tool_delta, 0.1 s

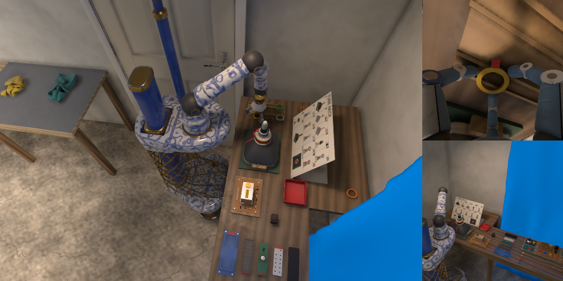R 185 1354 1028, -1 100 1, 97 1 -22, 57, tips 0 -36 138, 31 18 137, -32 18 137. Base. Camera 1366, -7 84 53, 100 8 0

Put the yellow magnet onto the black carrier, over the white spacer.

R500500500500500500491t500505495i495497495m505497495 B500500500
